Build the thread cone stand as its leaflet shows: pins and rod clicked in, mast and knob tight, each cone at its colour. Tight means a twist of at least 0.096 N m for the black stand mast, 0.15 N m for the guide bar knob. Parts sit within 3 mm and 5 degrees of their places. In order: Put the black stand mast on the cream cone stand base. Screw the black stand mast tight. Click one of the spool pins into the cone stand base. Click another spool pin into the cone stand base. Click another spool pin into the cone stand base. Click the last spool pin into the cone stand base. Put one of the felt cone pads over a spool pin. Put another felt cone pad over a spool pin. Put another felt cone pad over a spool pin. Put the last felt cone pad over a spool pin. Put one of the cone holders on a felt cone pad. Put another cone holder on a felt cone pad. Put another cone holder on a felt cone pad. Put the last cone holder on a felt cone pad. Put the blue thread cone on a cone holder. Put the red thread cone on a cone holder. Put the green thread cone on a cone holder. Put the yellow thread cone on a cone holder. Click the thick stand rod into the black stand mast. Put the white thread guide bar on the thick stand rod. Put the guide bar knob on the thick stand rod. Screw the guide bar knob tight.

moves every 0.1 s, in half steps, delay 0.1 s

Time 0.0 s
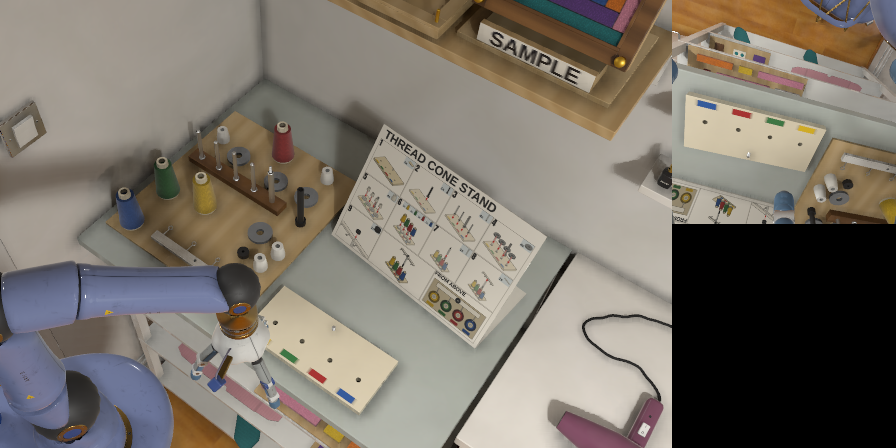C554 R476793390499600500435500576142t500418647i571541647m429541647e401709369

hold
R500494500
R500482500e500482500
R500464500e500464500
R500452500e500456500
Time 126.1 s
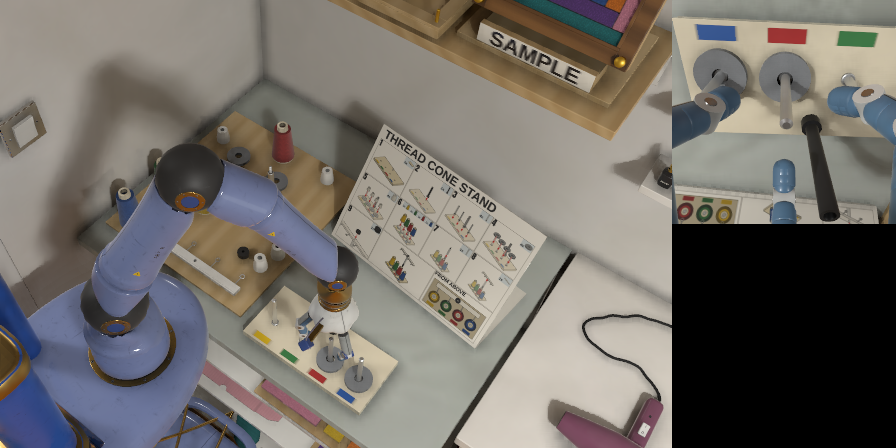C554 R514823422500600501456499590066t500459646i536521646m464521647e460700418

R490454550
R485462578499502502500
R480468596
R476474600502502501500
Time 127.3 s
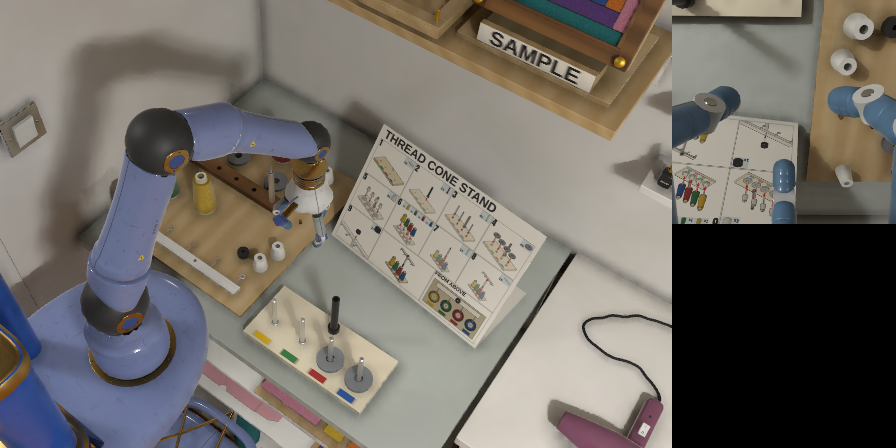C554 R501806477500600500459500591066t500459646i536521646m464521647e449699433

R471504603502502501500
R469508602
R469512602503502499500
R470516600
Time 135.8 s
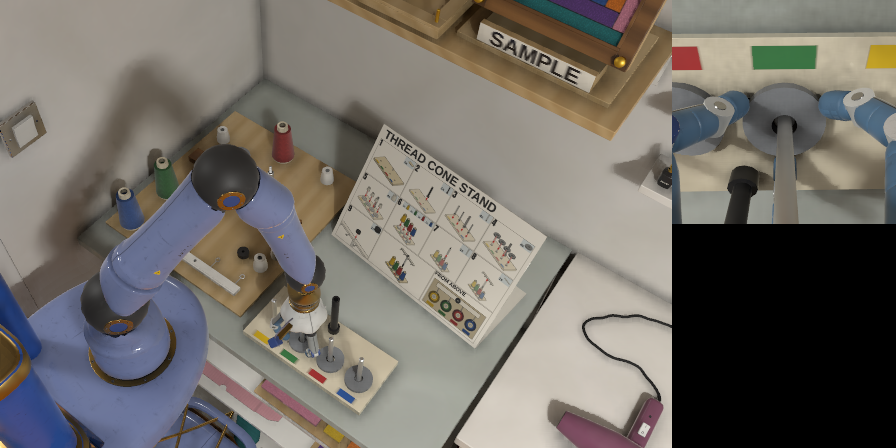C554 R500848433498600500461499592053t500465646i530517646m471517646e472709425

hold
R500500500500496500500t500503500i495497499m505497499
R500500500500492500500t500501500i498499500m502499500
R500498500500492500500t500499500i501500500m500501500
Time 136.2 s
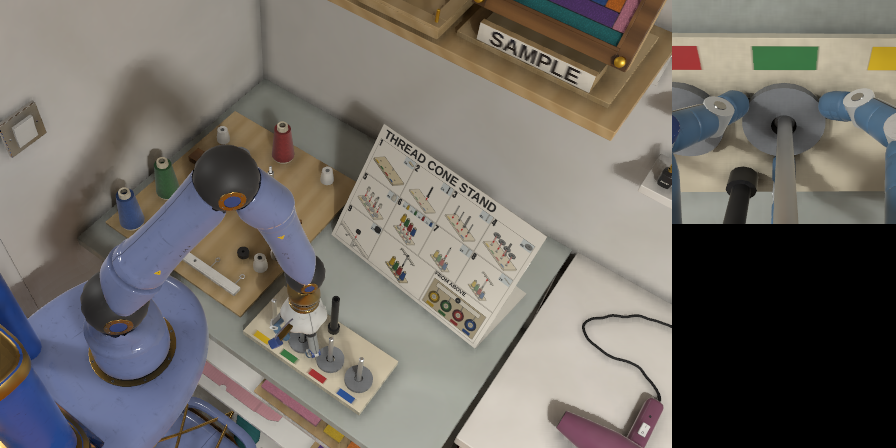C554 R500848433499600500459499591053t500465647i530518646m471517646e472709425

Ri501501500m499501500
R500498500500498500500t500498500i502501500m498501500
R500494500500498500500t500498500i502501500m498501500
R498476499t500496500i504502500m495503500
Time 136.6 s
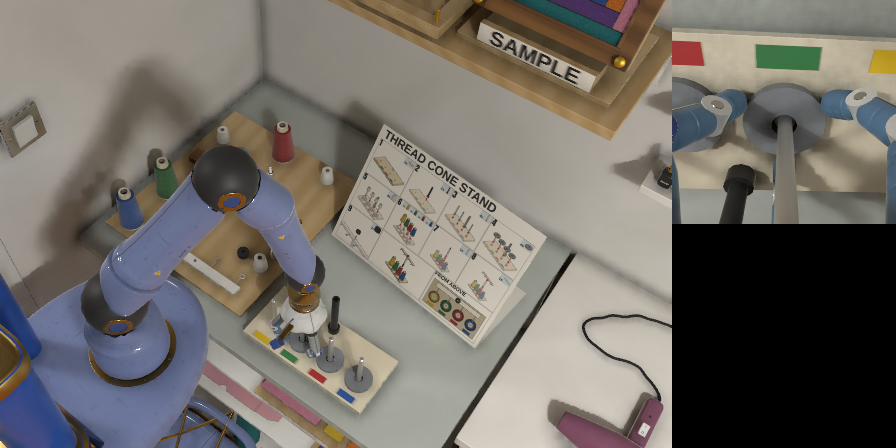C554 R500848433499600500456499590057t500463647i532519646m469518647e472709425

R498454499
R500428500t500497500
R500410500
R498410499m499500500
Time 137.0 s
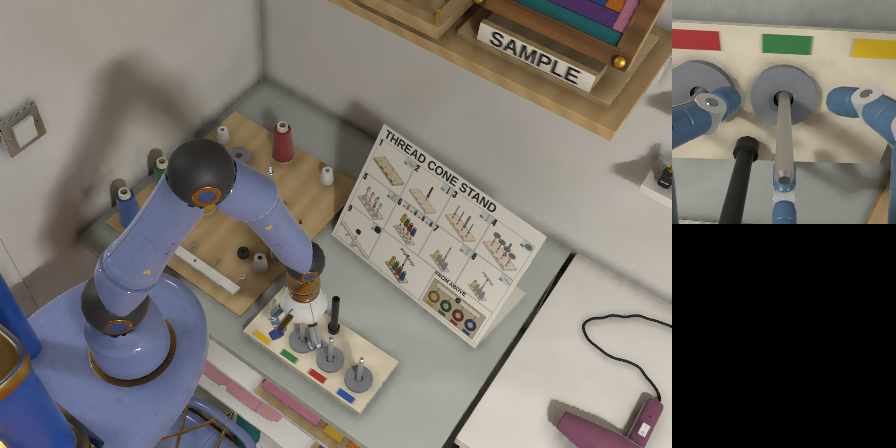C554 R500838433499600500456499590065t500459647i535520646m465521647e464703423

R497424501
R491444518
R480462539
R463476565
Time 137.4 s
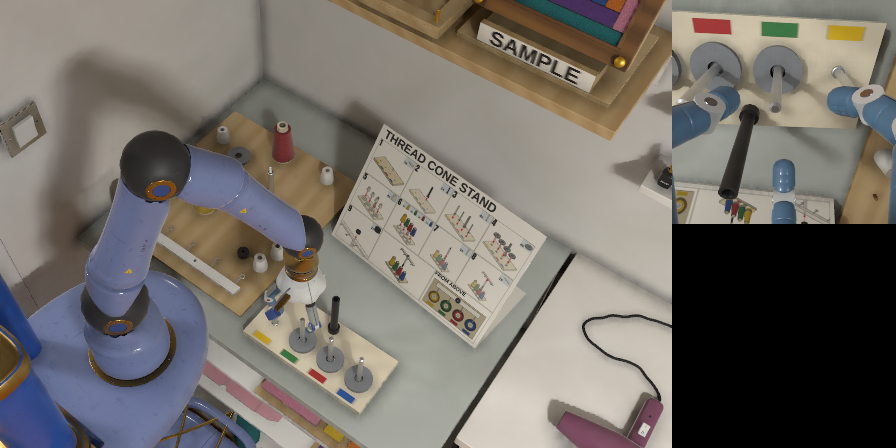C554 R498821436499600500456499590066t500459647i535521646m464521647e450696419

R452486584
R448496595
R449500598502502501500
R450504600
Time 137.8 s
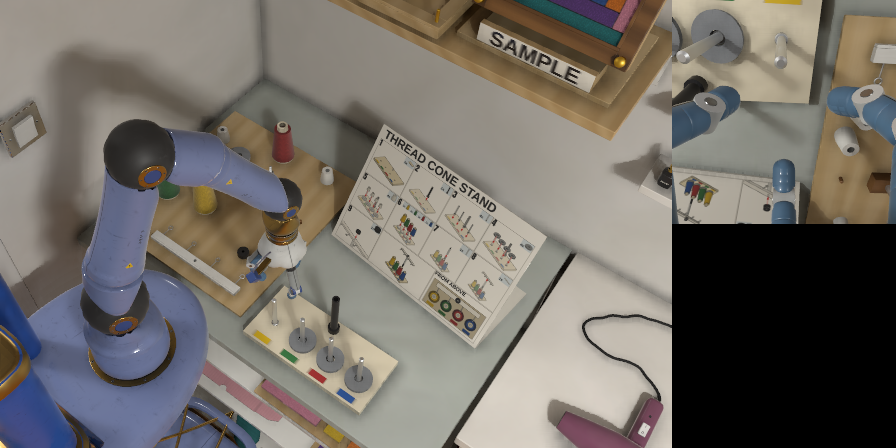C554 R488819454499600500456500590066t500459647i535520646m464521647e444695423

R450506600
R454508602
R458510602
R460512602
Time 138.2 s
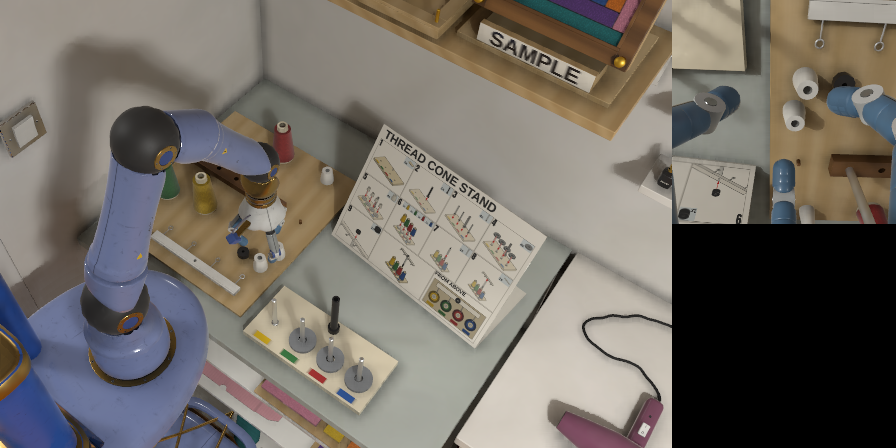C554 R478820475499600500456500590066t500459647i535520646m464521647e444697431

R460512602
R462514603
R465514605503502499500
R470516604
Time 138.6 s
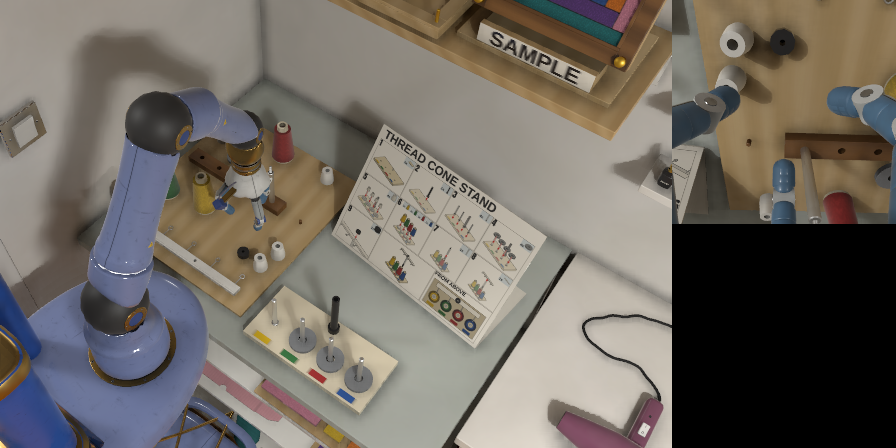C554 R469823498499600499457500590066t500459647i535520646m464521647e447702444

R470518604
R474518604
R476520605
R478522606
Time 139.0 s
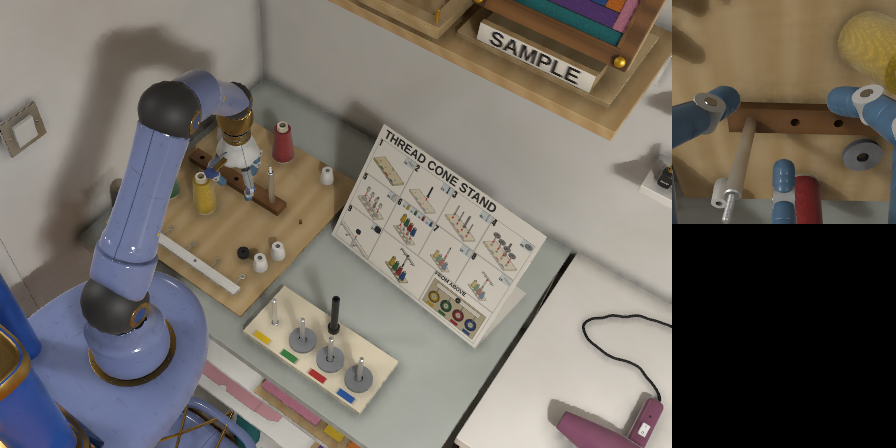C554 R463827521500600499457500590066t500459647i535520646m464521647e448710459

R480522606
R484524606503502499500
R488528603
R489532595
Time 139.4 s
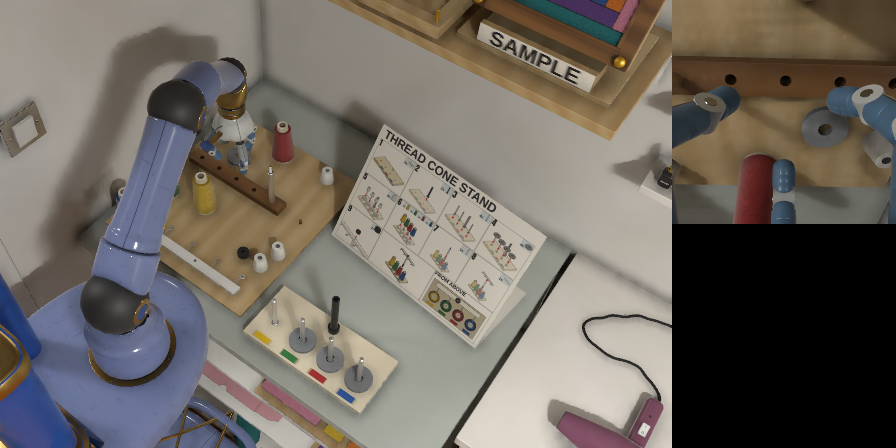C554 R459832544500600499458501591066t500459647i535520646m464521647e447724474

R492532583
R496530561
R500528537
R502516516
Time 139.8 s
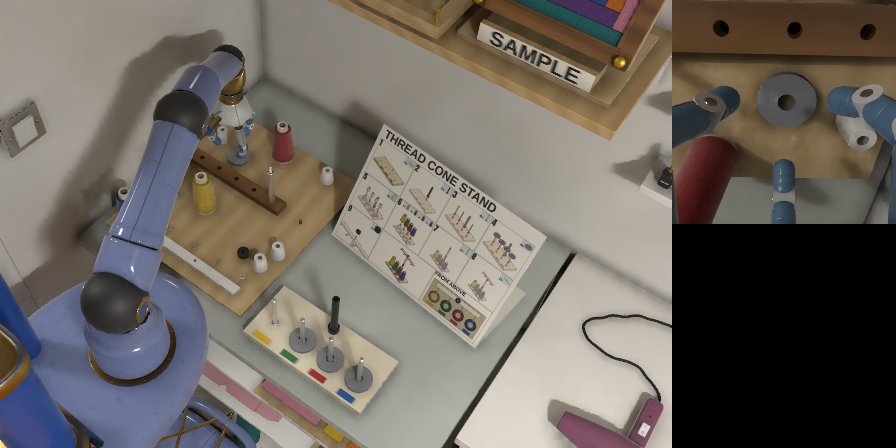C554 R457838560500600499458501591066t500459647i535520646m464521647e445742486

hold
hold
hold
hold
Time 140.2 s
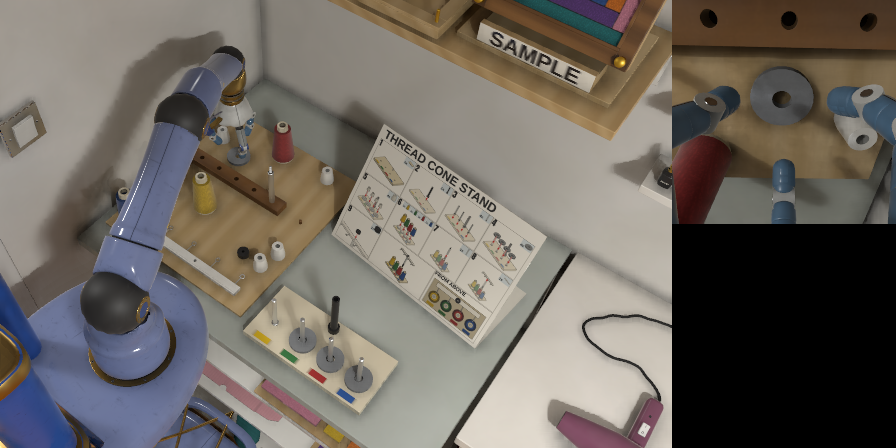C554 R457840561500600500458500591066t500459647i535520646m464521647e445744487

R504516502
R506534502500502500500
R506544502
R502542501
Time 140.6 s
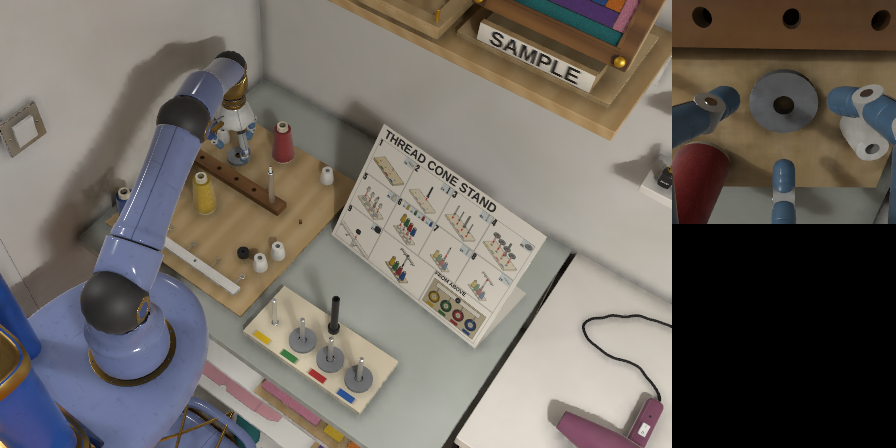C554 R458845561500600500459500591066t500459647i535520646m464521647e445747488

R500534500500500500500
R500526500
R500514500
hold
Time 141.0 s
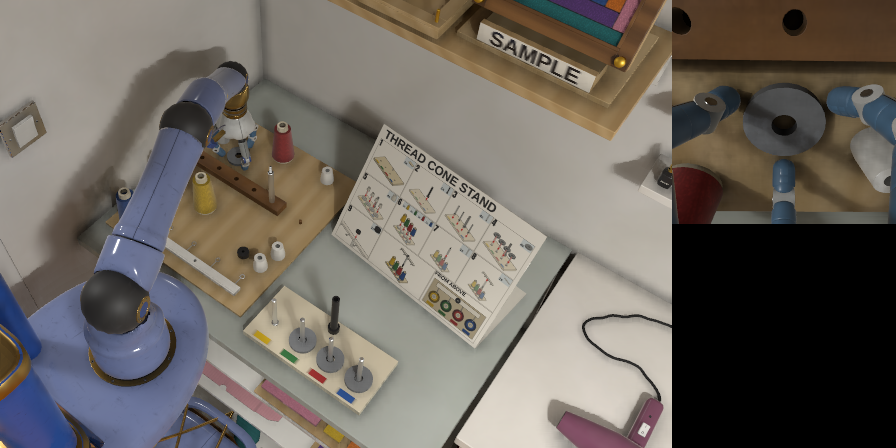C554 R458851561500600500459500591066t500459647i535520646m464520647e446752489

R501504498
Ri501501501
Rt500503500i498499500m502499500
R499504497t500505500i496498500m504498500
R497506497
Rt500505500i496497500m504498500
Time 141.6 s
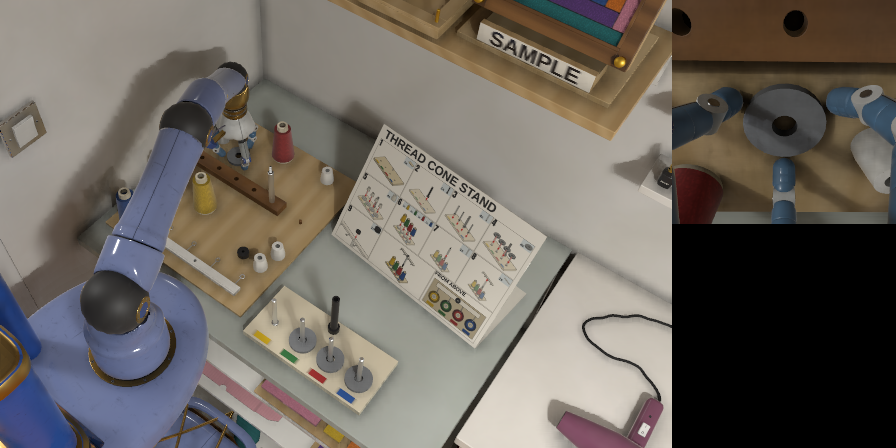C554 R458851561500600500459500591062t500461647i534520646m466520647e446752489

Rt500505500i496497500m504497500
Rt500505500m504497500
Rt500505500i496498500m504497500
Rt500505500i501500500m501500500
Rt500503499i497498499m504498499
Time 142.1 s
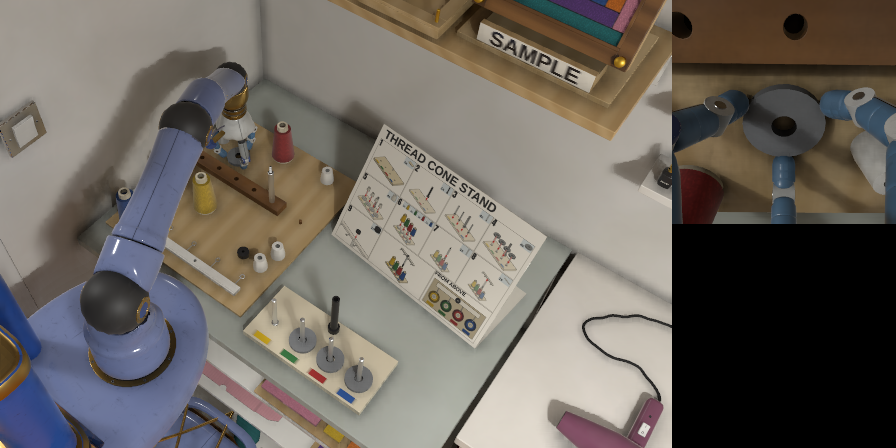C554 R458851561500600500459500591055t500465647i531518646m469518647e445752489

Rt500505498i494496498m507496498
hold
Rt500505499i493496499
R500504500i494497499
R501490498
R500474494
R502456475
R505448452
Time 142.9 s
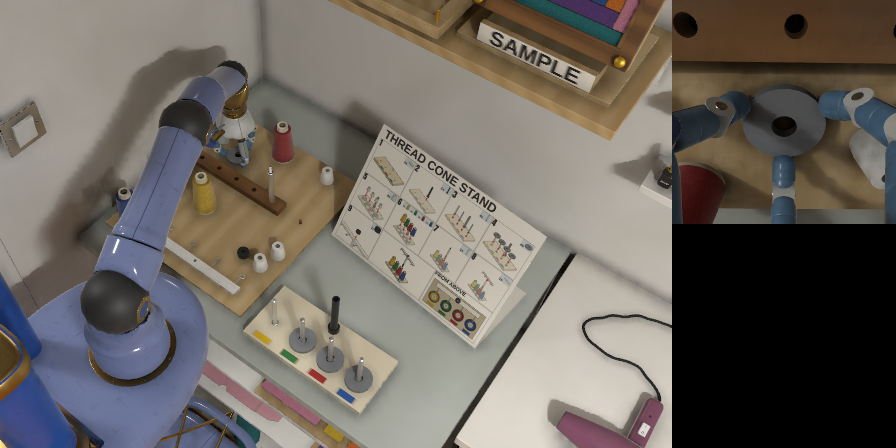C554 R458849560500600500459500591053t500466646i530517646m470517646e446749489

R509448430
R512454414
R511458405
R514462402
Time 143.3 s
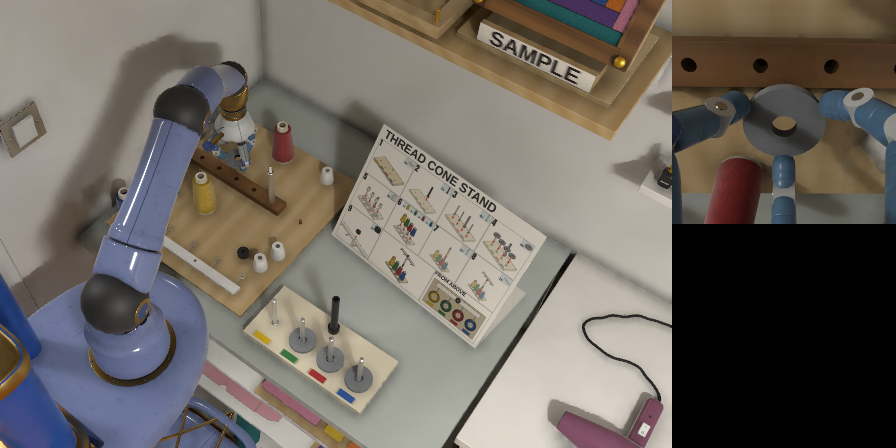C554 R459838546500600501459499591053t500466646i530518646m470517646e447731479

R517466401497502501500
R518470399
R518472399
R520472400
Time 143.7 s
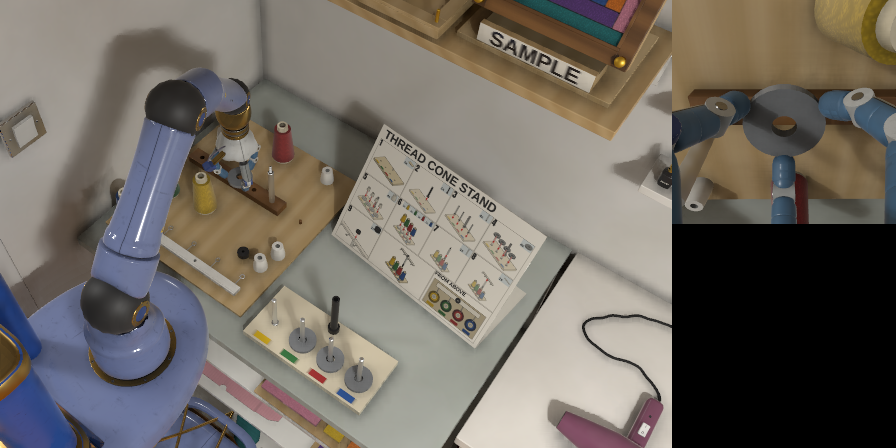C554 R463831525500600501460499592053t500466646i530518646m470517646e448715464

R522474399
R522476399
R522478399498502499500
R525478398
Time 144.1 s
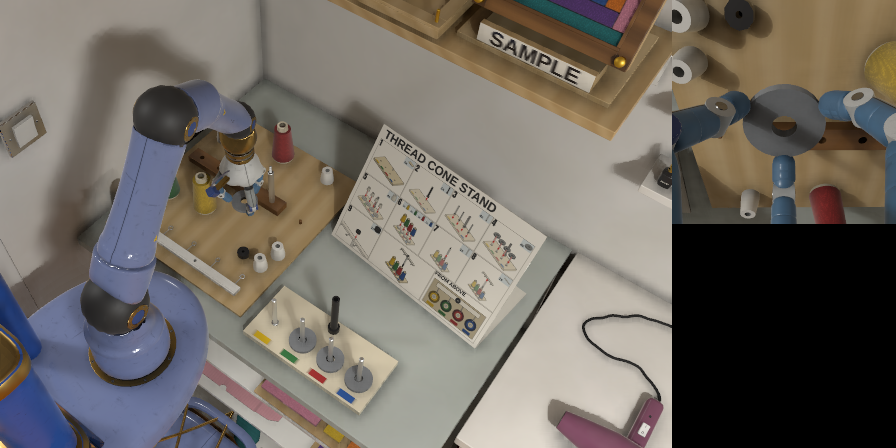C554 R467826503500600501460499592053t500466646i530518646m470517646e447704449

R527480399
R529482399
R530484400
R531486398
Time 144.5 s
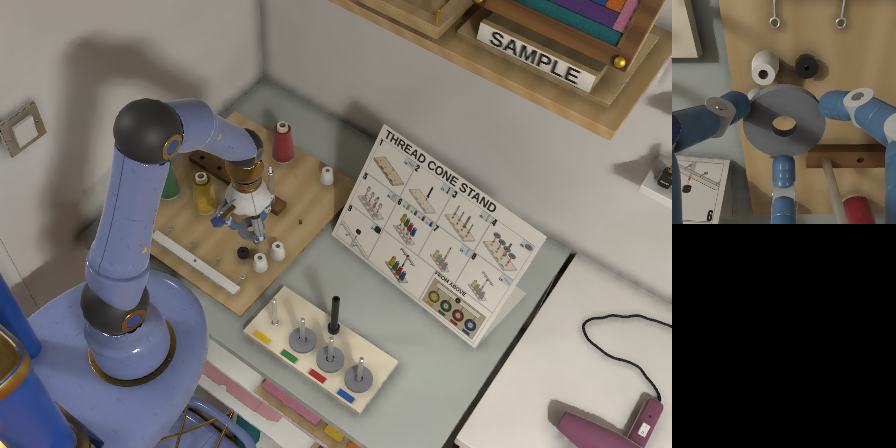C554 R472821481500600501460499592053t500466646i530518646m470517646e444698435

R531488398496502500500
R532490401
R533494405
R529498415
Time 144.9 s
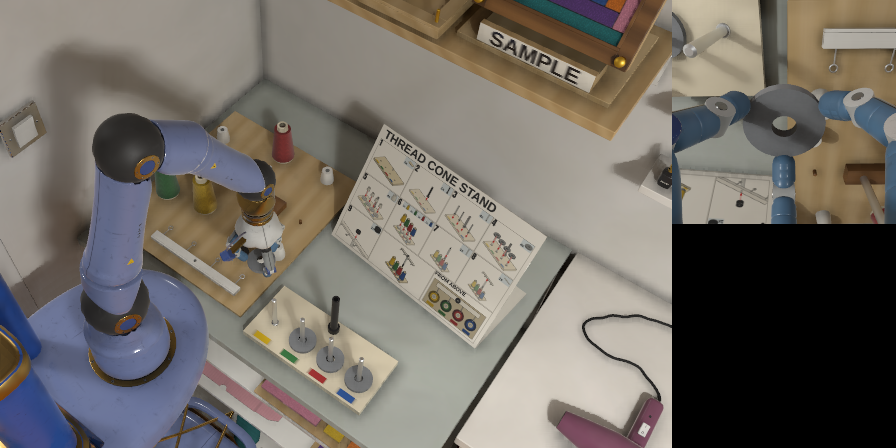C554 R478819462500600501461499592053t500466646i530518646m470517646e439694424

R523504434
R517510453
R511512474
R507510488
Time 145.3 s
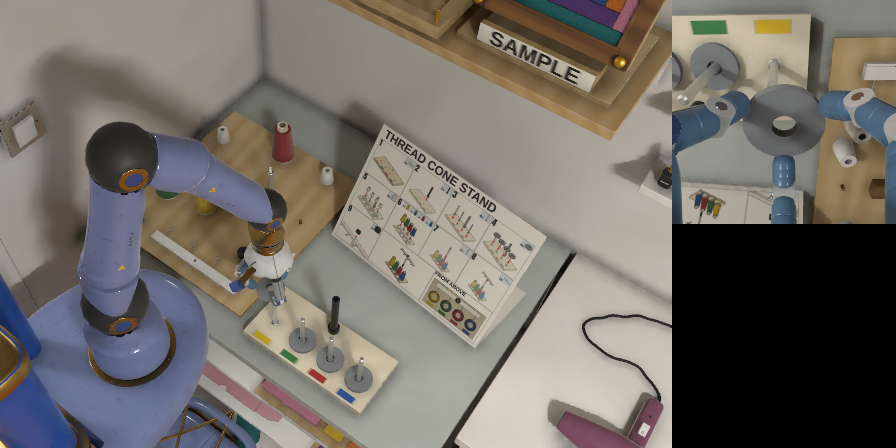C554 R483819446500600500461499592053t500466646i530518646m470517646e439694420

R502506496
hold
hold
hold
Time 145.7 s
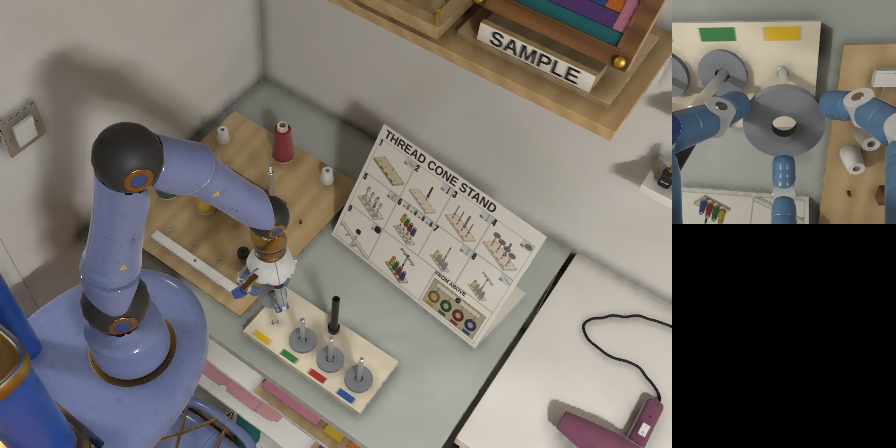C554 R484821444500600500461500592053t500466646i530518646m470517646e440694420

R504510500
R508520501502500501500
R506524500
R502528501
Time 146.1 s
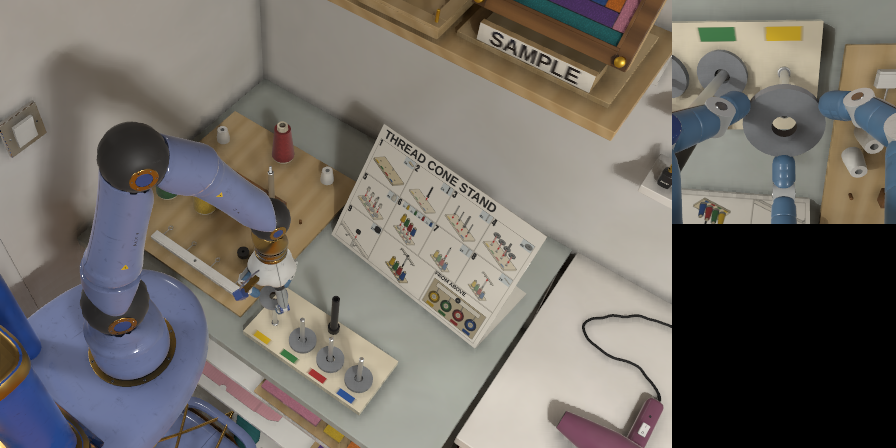C554 R485823444500600500461500592053t500466646i530518646m470517646e443695421

R500542500
R500556500
R500564500
R500566500
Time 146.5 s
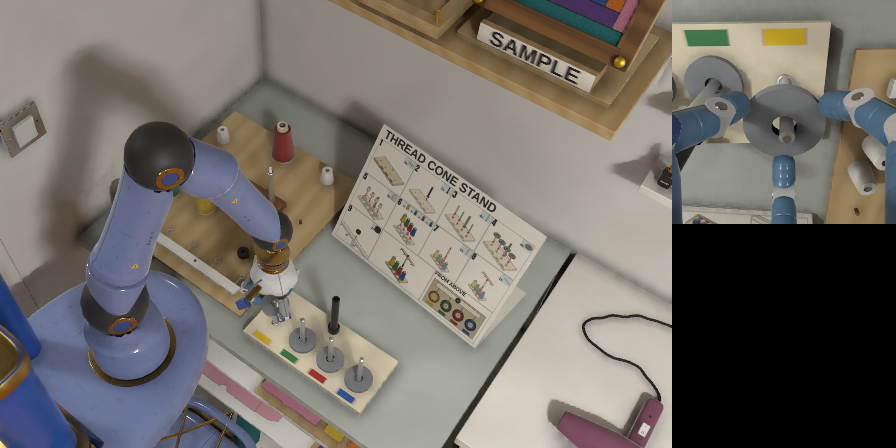C554 R485832444499600500461499592053t500466646i530518646m470517646e452698425

R500558500
R500548500
R500536500t500505499i493497499
R500524500
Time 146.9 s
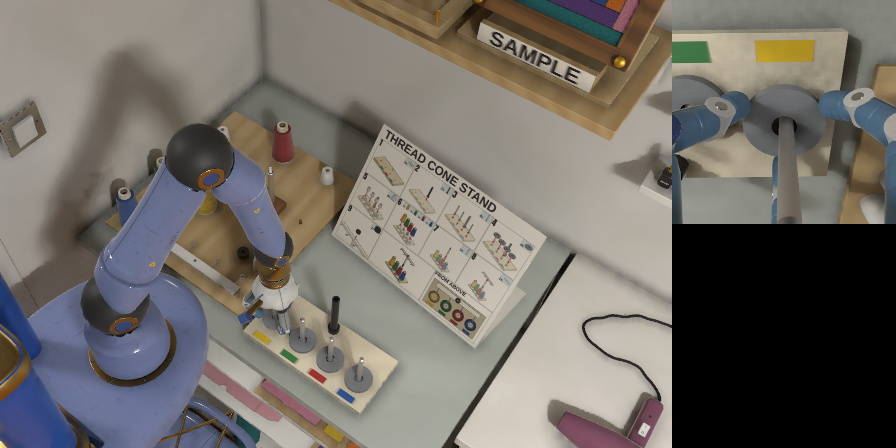C554 R485845444499600500461499592053t500466646i530518646m470517646e464705431

hold
R498504499
hold
hold
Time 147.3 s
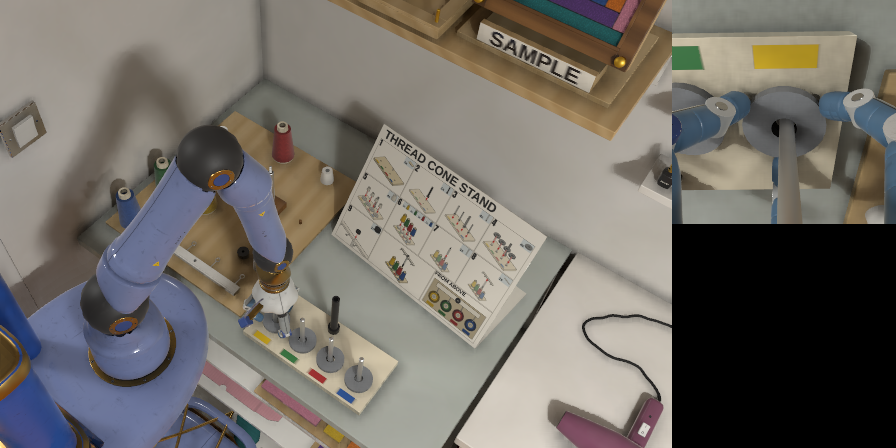C554 R485848444500600500461500592053t500466646i530518646m469517646e466707432

R500500500
R500498500
R498500499
R496500498
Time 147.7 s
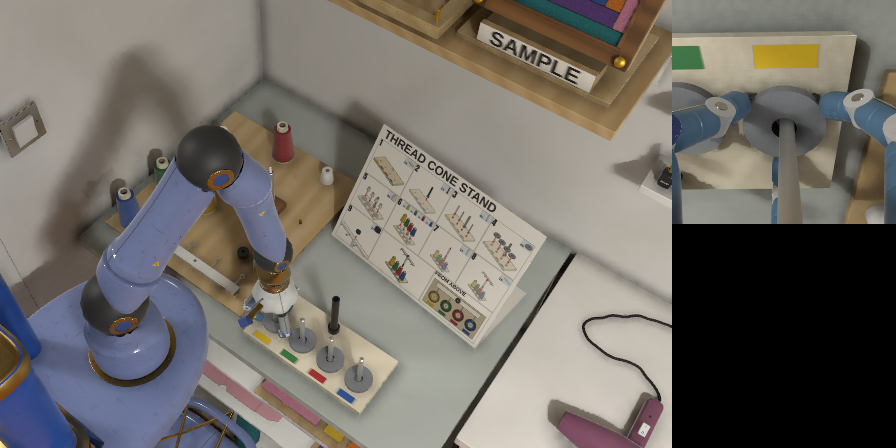C554 R485847444500600500461500592053t500466646i530518646m469517646e466707432

R494500498m507498499
hold
R498500499
R500500500
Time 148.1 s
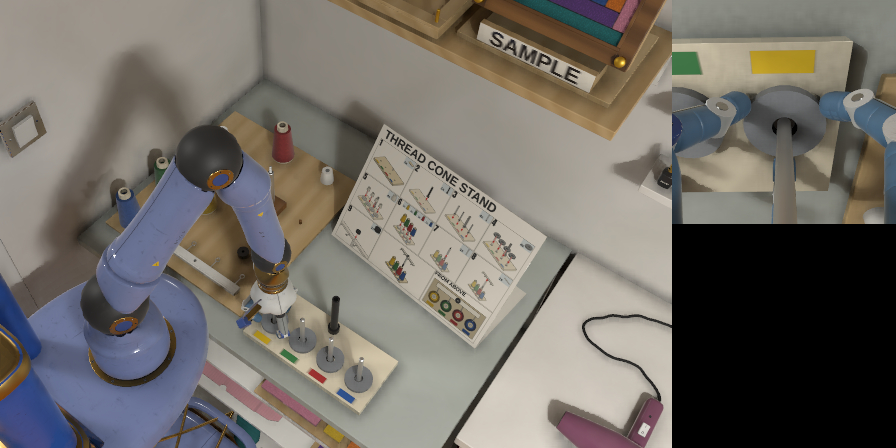C554 R485848443500600500461500592053t500466646i530518647m470518647e466707432

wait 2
Rt500502499i497498499m504498499
Rt500501500i499500500m500500501
Rt500499500i501501500m499501500
Rt500498500i501501500m499501500
R500500500t500497500i502501500m498501499
